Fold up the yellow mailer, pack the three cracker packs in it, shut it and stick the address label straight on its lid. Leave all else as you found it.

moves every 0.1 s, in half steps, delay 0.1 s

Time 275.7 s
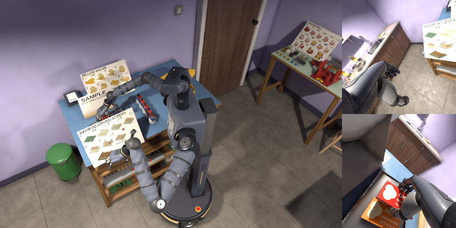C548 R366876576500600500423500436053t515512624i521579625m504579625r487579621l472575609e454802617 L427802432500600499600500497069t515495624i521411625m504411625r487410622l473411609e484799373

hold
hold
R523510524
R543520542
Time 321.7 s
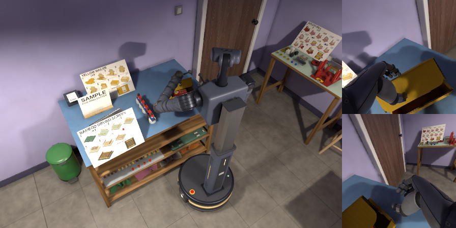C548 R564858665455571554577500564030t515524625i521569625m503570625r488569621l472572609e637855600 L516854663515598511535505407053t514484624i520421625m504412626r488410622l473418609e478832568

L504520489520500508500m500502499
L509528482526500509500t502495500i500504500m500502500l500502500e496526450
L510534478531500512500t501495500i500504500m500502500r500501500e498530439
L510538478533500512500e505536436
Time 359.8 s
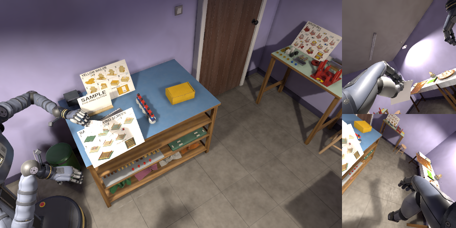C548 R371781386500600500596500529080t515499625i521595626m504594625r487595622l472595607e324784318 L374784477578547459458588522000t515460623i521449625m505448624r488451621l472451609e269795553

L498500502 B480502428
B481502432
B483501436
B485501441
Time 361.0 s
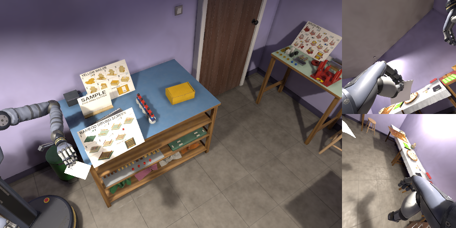C548 R325781335500600500599500484080t515499625i521595626m504594625r487595622l472595607e258784295 L367784416552547429472588538000t515460623i521449625m505448624r488451621l472451609e304795532

R502500502 L500500502 B502501499
B506501501
B510501501
B514501501
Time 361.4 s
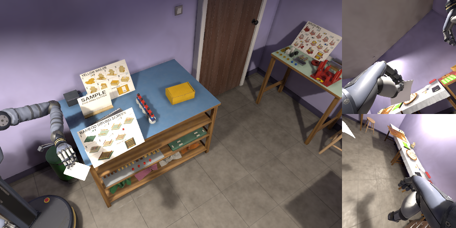C548 R326780335501600500599499484080t515499625i521595626m504594625r487595622l472595607e260784294 L368784416552547429472588538000t515460623i521449625m505448624r488451621l472451609e306795532

B519501502
B523501502
B527500501
B531500502
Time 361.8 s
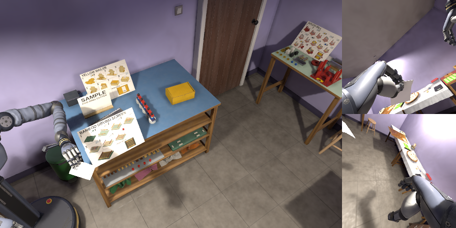C548 R336780334500600500599500485080t515499625i521595626m504594625r487595622l472595607e271784292 L376784416553547430472588538000t515460623i521449625m505448624r488451621l472451609e313795530

B535500505
B539500506
B542500506
B545500508
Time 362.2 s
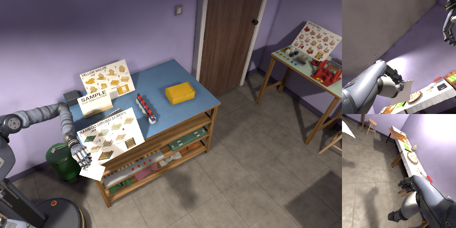C548 R351780332501600500599499487080t515499625i521595626m504594625r487595622l472595607e285784289 L389784414555547431471588537000t515460623i521449625m505448624r488451621l472451609e322795528

B549500509
B553500510
B556500512
B558500513
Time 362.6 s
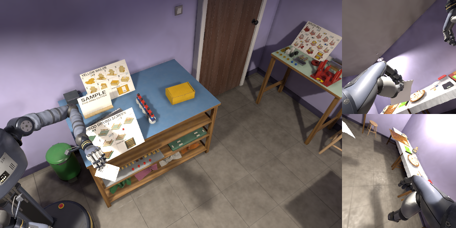C548 R374780329501600500600499491080t515499625i521595626m504594625r487595622l472595607e310784284 L410784413557547433470588536000t515460623i521449625m505448624r488451621l472451609e339795524

B561500514
B563501516
B565501517
B567501516
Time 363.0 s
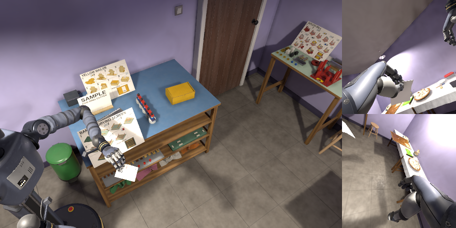C548 R407781328500600500600500496080t515499625i521595626m504594625r487595622l472595607e350784279 L439784413561547436468588534000t515460623i521449625m505448624r488451621l472451609e365795520

B570501516
B571501517
B572501517
B573501518
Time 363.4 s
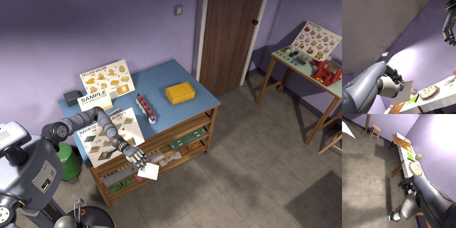C548 R437781327500600500600500500080t515499625i521595626m504594625r487595622l472595607e377784276 L465784414563547438466588533000t515460623i521449625m505448624r488451621l472451609e383795518

B574501519
B575501518
B575501518
B575501519
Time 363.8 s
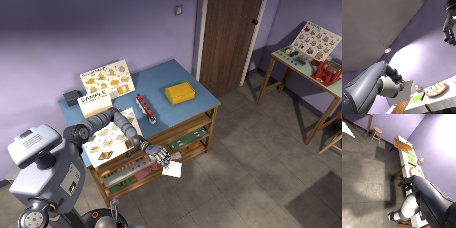C548 R472780329500600500600500506080t515499625i521595626m504594625r487595622l472595607e416784275 L496784417566547442465588531000t515460623i521449625m505448624r488451621l472451609e409795516

B575501519
B575501519
B574501518
B573501518
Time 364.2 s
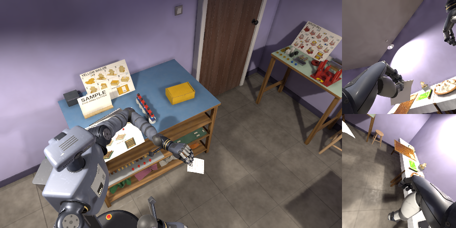C548 R513781333500600500599500512080t515499625i521595626m504594625r487595622l472595607e465784275 L531784422570547446463588529000t515460623i521449625m505448624r488451621l472451609e441795516

B571501518
B570502518
B569501517
B567501514
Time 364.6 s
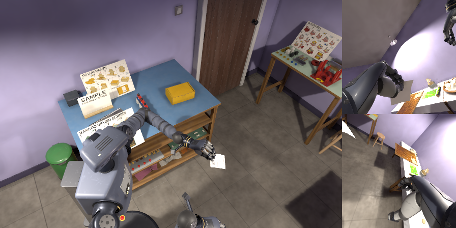C548 R548781339500600500598500518080t515499625i521595626m504594625r487595622l472595607e502784279 L560784429573547450461588527000t515460623i521449625m505448624r488451621l472451609e465795517

B564501515
B562501516
B560501514
B557501514
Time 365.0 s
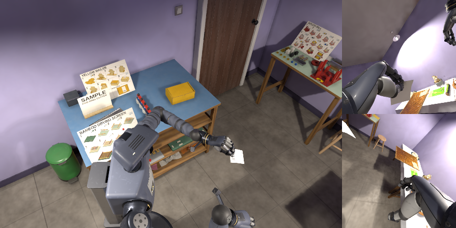C548 R575781344500600500598500521080t515499625i521595626m504594625r487595622l472595607e527784282 L584784435575547453460588525000t515460623i521449625m505448624r488451621l472451609e482795519

B554501513
B551501512
B548501511
B545501510
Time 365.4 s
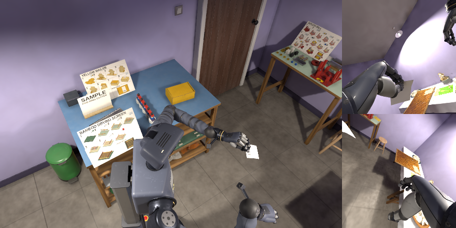C548 R603781352500600500597500526080t515499625i521595626m504594625r487595622l472595607e562784288 L608784443577547457459588523000t515460623i521449625m505448624r488451621l472451609e504795523

B541501508
B537500508
B533500507
B529500507
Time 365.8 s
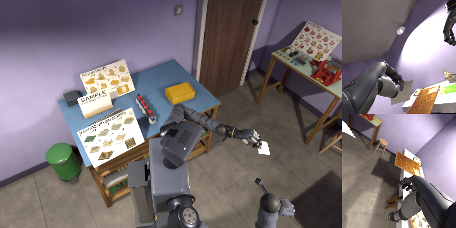C548 R620781357500600500596500528080t515499625i521595626m504594625r487595622l472595607e577784291 L622784448578547459458588522000t515460623i521449625m505448624r488451621l472451609e515795524

B525500507
B521500506
B517500505
B512500504
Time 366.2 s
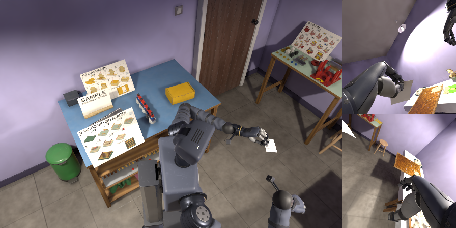C548 R633781361500600500595500530080t515499625i521595626m504594625r487595622l472595607e592784294 L633784452579547460458588521000t515460623i521449625m505448624r488451621l472451609e525795527

B508500503
hold
hold
hold
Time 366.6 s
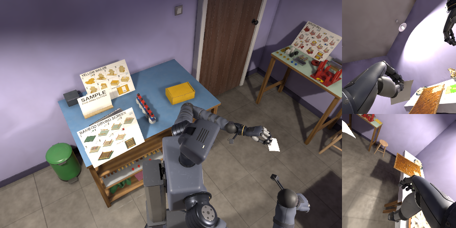C548 R636781362500600500595500531080t515499625i521595626m504594625r487595622l472595607e594784295 L636784453579547461458588521000t515460623i521449625m505448624r488451621l472451609e526795527

hold
hold
hold
hold
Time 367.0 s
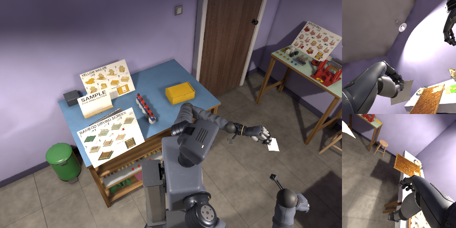C548 R635780362500600500595500531080t515499625i521595626m504594625r487595622l472595607e594784295 L635784453579547461458588521000t515460623i521449625m505448624r488451621l472451609e526795527

hold
hold
B501500502
B504500506
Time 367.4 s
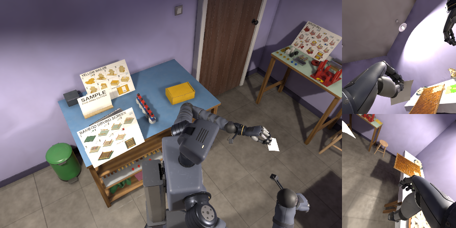C548 R635781362500600500595500531080t515499625i521595626m504594625r487595622l472595607e594784295 L635784453579547461458588521000t515460623i521449625m505448624r488451621l472451609e526795527

B509500512
B513500518
B517500524
L503502504 B521501530
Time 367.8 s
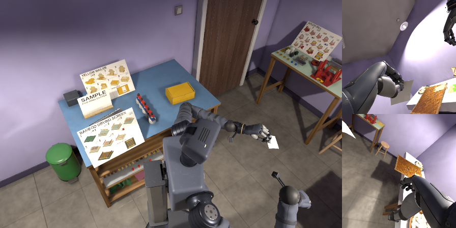C548 R641780368501600500594499535080t515499625i521595626m504594625r487595622l472595607e605784301 L637784459581547464457588519000t515460623i521449625m505448624r488451621l472451609e524795529

R501500504 B525501535
R501500504 B528501539
B531501544
B535502550
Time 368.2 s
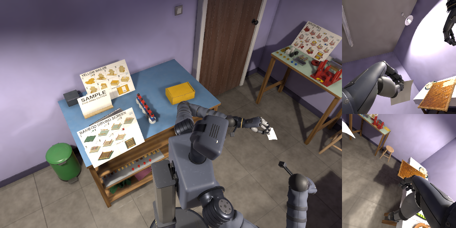C548 R652780383500600500590500544080t515499625i521595626m504594625r487595622l472595607e621784312 L639784473584547472455588515000t515460623i521449625m505448624r488451621l472451609e521795531

L500500502 B539502555
B542502559
B544502563
R501500504 B547503568
